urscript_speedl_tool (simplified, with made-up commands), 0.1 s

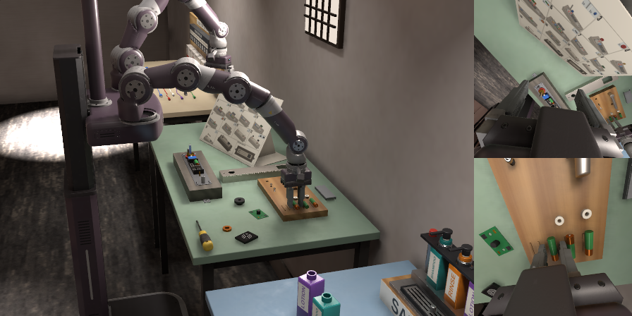R 197 898 1807, 1 100 0, 97 -1 25, 27. L -77 623 2343, -1 100 -1, 88 0 -47, 94. Base. Camera 938, 0 38 93, 100 0 0

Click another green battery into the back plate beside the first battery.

right: speedl(in_tool([0.000, 0.000, 0.000, 0.00, 0.00, 0.00]), a=5)
right: rq_move(254)
left: speedl(in_tool([0.000, 0.000, 0.000, 0.00, 0.00, 0.00]), a=5)
left: rq_move(0)
set_base([0.000, 0.000, 0.00])
